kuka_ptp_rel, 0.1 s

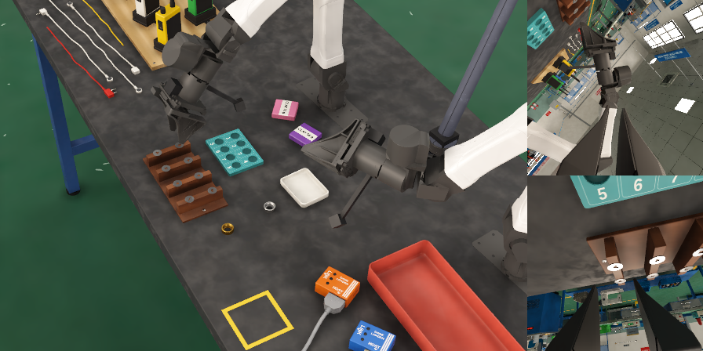R joints -7 3 120 19 89 -1, 443 -347 916, 61 -7 -79, 11 99 0, 44. L joints 43 -9 147 -50 62 -57, 340 -30 1056, 31 -95 3, 50 19 84, 15. Camera 1095 893 2207, -40 -57 -71, -82 57 1

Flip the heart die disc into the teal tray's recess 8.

L: PTP_REL {A1 0.97, A2 3.07, A3 -1.25, A4 -2.12, A5 -1.72, A6 -2.68}
